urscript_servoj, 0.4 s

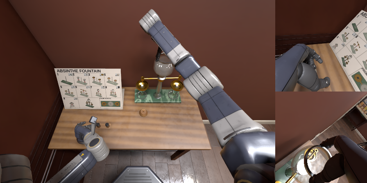R joints -3 75 -46 40 7 -108 92, 662 -148 385, 0 0 -100, 32 -95 0, 83, tips 15 -1 126, 24 98 126, 6 97 125, -10 43 56, -22 42 50. L joints -56 -29 17 107 -48 -81 156, 373 263 175, 70 0 -71, 0 -100 0, 26, tips 15 -18 124, 15 -75 126, 6 -44 74, -10 -40 66, -22 -39 60. Torso joints 803. Base. Head 0 54. Camera 108 1 834, 59 0 -81, 0 -100 0
servoj([-0.0539, 1.3090, -0.8027, 0.6909, 0.1304, -1.8768, 1.6041]) # right
rq_move(33) # right
set_thumb([0.015, -0.001, 0.126]) # right
set_index([0.024, 0.098, 0.126]) # right
set_middle([0.006, 0.097, 0.125]) # right
set_ring([-0.010, 0.043, 0.056]) # right
set_little([-0.022, 0.042, 0.050]) # right
servoj([-0.9753, -0.5069, 0.2969, 1.8658, -0.8397, -1.4052, 2.7215]) # left
rq_move(186) # left
set_thumb([0.015, -0.018, 0.124]) # left
set_index([0.015, -0.075, 0.126]) # left
set_middle([0.006, -0.044, 0.074]) # left
set_ring([-0.010, -0.040, 0.066]) # left
set_little([-0.022, -0.039, 0.060]) # left
set_torso([0.803])
set_base([0.000, 0.000, 0.0000])
set_head([0.0020, 0.9415])

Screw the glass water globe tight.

servoj([-0.1557, 1.4044, -0.7466, 0.4226, 0.1203, -1.9004, 1.7728]) # right
rq_move(73) # right
set_thumb([0.018, 0.015, 0.128]) # right
set_index([0.023, 0.091, 0.128]) # right
set_middle([0.006, 0.086, 0.125]) # right
set_ring([-0.010, 0.044, 0.056]) # right
servoj([-0.9751, -0.5101, 0.2940, 1.8685, -0.8404, -1.4061, 2.7244]) # left
rq_move(187) # left
set_middle([0.007, -0.044, 0.074]) # left
set_little([-0.021, -0.039, 0.060]) # left
set_head([0.0045, 0.9407])
